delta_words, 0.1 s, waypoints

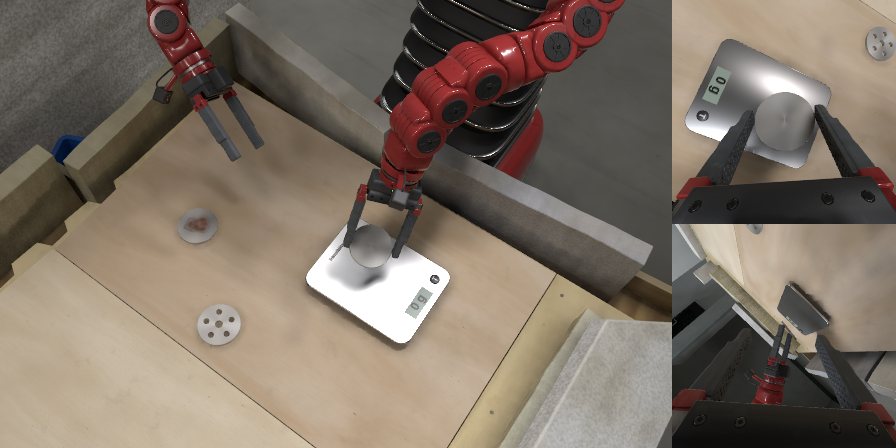R -142 923 666, 53 51 -68, 33 61 72, 80. L 76 1001 520, -25 89 -39, -97 -22 12, 75. Camera 1106, 1 87 49, 100 -1 0

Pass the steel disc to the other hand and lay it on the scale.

R right 0 L left 5 down 15 near 7 tipnear 9 cw 8 tipright 3 close 10
